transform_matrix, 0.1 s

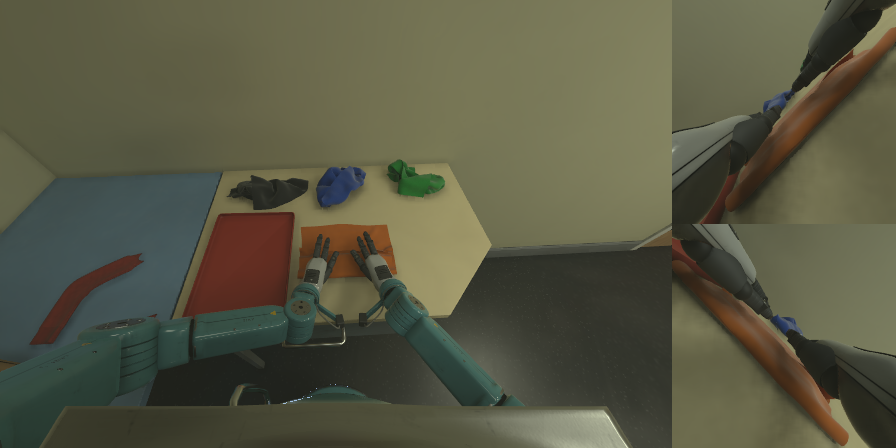R 461 -95 780, 41 8 -91, 89 19 42, 29, tips 56 104 74, 27 142 100, 4 153 102. L 453 44 777, 41 -4 -91, -91 10 -41, 30, tips 55 -104 74, 27 -144 97, 4 -153 102. Base. Head 0 52. Camera 121 0 1428, 62 0 -78, 0 -100 0
right matrix: -0.206 0.888 0.411 0.461 0.978 0.189 0.084 -0.095 -0.003 0.419 -0.908 0.780; gripper: 0.029; thumb: 0.056 0.104 0.074; index: 0.027 0.142 0.100; middle: 0.004 0.153 0.102
left matrix: -0.103 -0.906 0.411 0.453 -0.995 0.097 -0.036 0.044 -0.008 -0.412 -0.911 0.777; gripper: 0.030; thumb: 0.055 -0.104 0.074; index: 0.027 -0.144 0.097; middle: 0.004 -0.153 0.102
base: 0.000 0.000 0.000
head: 0.001 0.900

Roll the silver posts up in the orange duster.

right matrix: -0.206 0.885 0.418 0.483 0.978 0.185 0.091 -0.095 0.003 0.428 -0.904 0.779; index: 0.027 0.144 0.096
left matrix: -0.103 -0.902 0.419 0.475 -0.995 0.094 -0.043 0.044 0.000 -0.421 -0.907 0.775; thumb: 0.056 -0.104 0.074
head: 0.001 0.899
